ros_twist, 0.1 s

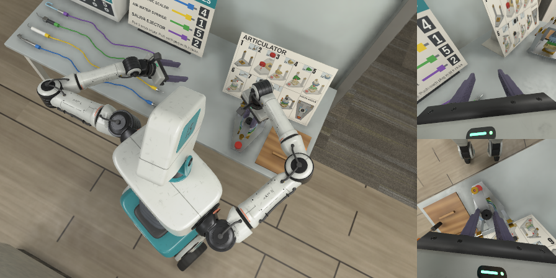R 474 18 140, 0 1 -100, 22 98 1, 40. L 416 385 127, 73 -22 -64, -29 -96 0, 68. Base. Camera -90 -255 1426, 28 24 -93, 74 -67 5

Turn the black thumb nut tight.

right_twist: {linear: {x: 0.001, y: -0.003, z: 0.006}, angular: {x: -0.02, y: 0.02, z: 1.40}}
right_gripper: {position: 0.040}
left_twist: {linear: {x: 0.000, y: 0.000, z: 0.000}, angular: {x: 0.00, y: 0.00, z: 0.00}}
left_gripper: {position: 0.068}
cmd_vel: {linear: {x: 0.000, y: 0.000}, angular: {z: 0.00}}
